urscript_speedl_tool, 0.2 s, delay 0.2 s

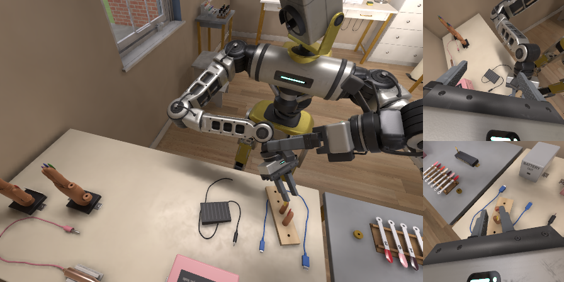R 242 539 269, 40 64 -66, -85 -2 -53, 26. L 167 310 277, -68 62 39, 71 44 55, 110. Base. Camera 1471, 1 74 67, 100 -1 0

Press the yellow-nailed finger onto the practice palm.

speedl(in_tool([-0.088, -0.007, 0.072, 0.02, 0.00, -0.02]), a=5) # right
rq_move(195) # right
speedl(in_tool([0.000, 0.000, 0.000, 0.00, 0.00, 0.00]), a=5) # left
rq_move(0) # left
set_base([0.000, 0.000, 0.00])
